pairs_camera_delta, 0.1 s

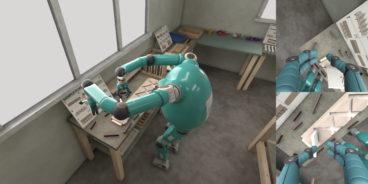R -114 33 1247, 5 75 66, 94 -26 23, 23, tips 0 -21 145, 12 20 146, -12 20 147. L -305 136 1089, 1 76 65, -38 -60 71, 22, tips 0 20 145, 12 -19 146, -12 -19 146. Base. Camera 1064, -1 -76 -65

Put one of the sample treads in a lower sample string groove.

R: position x=+0 y=-1 z=+1 rotation rx=-0.1 ry=+0.0 rz=+0.0 grip=+1 thumb thumb_x=+0 thumb_y=+0 thumb_z=+0 index index_x=+0 index_y=+0 index_z=+0 middle middle_x=+0 middle_y=+0 middle_z=+0 | L: position x=+0 y=+0 z=+1 rotation rx=-0.1 ry=+0.0 rz=+0.0 grip=+1 thumb thumb_x=+0 thumb_y=+0 thumb_z=+0 index index_x=+0 index_y=+0 index_z=+0 middle middle_x=+0 middle_y=+0 middle_z=+0 | base forward=-7 left=-26 turn_left=+0.1
